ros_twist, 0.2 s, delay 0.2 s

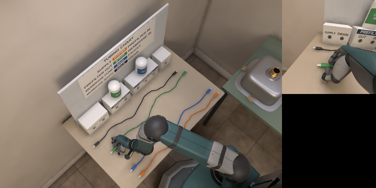R 507 290 785, 8 56 -82, 99 -13 1, 10, tips 17 29 106, 18 63 108, 6 44 74. Camera 147 403 2287, 32 -26 -91, -62 -79 1

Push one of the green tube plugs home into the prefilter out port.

twist: {linear: {x: 0.001, y: 0.001, z: -0.004}, angular: {x: 0.00, y: 0.00, z: 0.00}}
gripper: {position: 0.002}
thumb: {thumb_x: 0.001, thumb_y: 0.012, thumb_z: 0.000}
index: {index_x: 0.001, index_y: -0.002, index_z: -0.002}
middle: {middle_x: 0.000, middle_y: 0.000, middle_z: 0.000}
